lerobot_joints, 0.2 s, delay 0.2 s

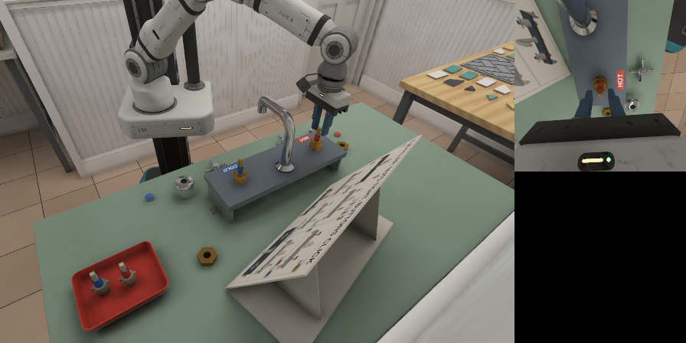R joints -51 40 69 0 71 -63, 466 506 965, 1 0 -100, -91 -42 -1, 28. Torso joints 421. Camera 1096 201 1414, -72 15 -68, 16 99 5
{"j1.pos": -51.3, "j2.pos": 39.8, "j3.pos": 69.3, "j4.pos": -0.2, "j5.pos": 70.6, "j6.pos": -63.2, "grip.pos": 26, "t1.pos": 421.0}

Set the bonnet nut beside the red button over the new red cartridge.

{"j1.pos": -54.2, "j2.pos": 42.1, "j3.pos": 64.6, "j4.pos": -0.3, "j5.pos": 73.1, "j6.pos": -44.9, "grip.pos": 53, "t1.pos": 420.9}
